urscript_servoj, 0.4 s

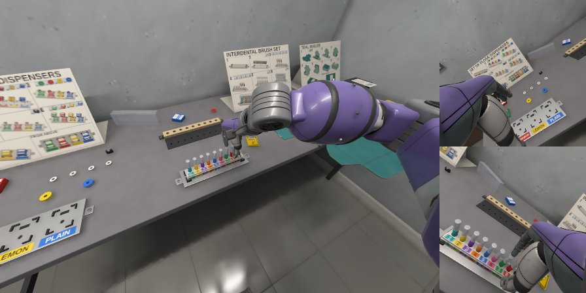R joints 97 67 -66 135 50 -82 66, 466 -207 107, 0 0 -100, 100 0 0, 26, tips 15 19 124, 14 76 126, 6 43 74, -10 40 66. L joints 122 93 -46 125 96 -95 33, 378 358 323, 0 0 -100, -100 0 0, 96, tips 15 12 123, 21 -106 124, 4 -106 125, -13 -107 122. Torso joints 337. Base. Head -25 45. Camera 184 -35 440, 64 -31 -70, -43 -90 0
servoj([1.6954, 1.1771, -1.1482, 2.3643, 0.8726, -1.4234, 1.1564]) # right
rq_move(187) # right
set_thumb([0.015, 0.019, 0.124]) # right
set_index([0.014, 0.076, 0.126]) # right
set_middle([0.006, 0.043, 0.074]) # right
set_ring([-0.010, 0.040, 0.066]) # right
servoj([2.1371, 1.6224, -0.7959, 2.1812, 1.6698, -1.6558, 0.5758]) # left
rq_move(0) # left
set_thumb([0.015, 0.012, 0.123]) # left
set_index([0.021, -0.106, 0.124]) # left
set_middle([0.004, -0.106, 0.125]) # left
set_ring([-0.013, -0.107, 0.122]) # left
set_torso([0.337])
set_base([0.000, 0.000, 0.0000])
set_head([-0.4446, 0.7779])

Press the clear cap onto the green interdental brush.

servoj([1.6874, 1.1776, -1.1516, 2.3640, 0.8644, -1.4191, 1.1585]) # right
rq_move(188) # right
set_index([0.015, 0.075, 0.125]) # right
set_middle([0.006, 0.044, 0.074]) # right
set_ring([-0.010, 0.040, 0.065]) # right
set_base([0.000, 0.000, 0.0004])
set_head([-0.4431, 0.7775])
